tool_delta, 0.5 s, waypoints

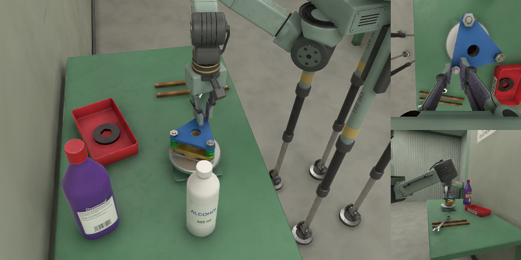R 34 677 688, 0 100 0, -92 0 -40, 17. Base. Camera 816, 1 73 68, 100 -2 0

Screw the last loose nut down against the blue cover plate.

R499504499500500584483 B500500500
